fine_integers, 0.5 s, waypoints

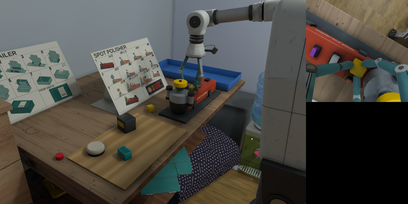R 472 -498 860, 0 0 -100, 0 100 0, 24, tips 0 -16 199, 16 9 200, -18 10 200. Base. Camera -3 468 1297, 53 -73 -44, -81 -59 0
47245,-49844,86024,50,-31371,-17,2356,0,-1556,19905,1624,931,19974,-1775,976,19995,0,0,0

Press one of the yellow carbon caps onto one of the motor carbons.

47174,-49786,85400,53,-31380,-22,802,0,-907,19655,324,429,19575,-326,523,19546,5,17,0
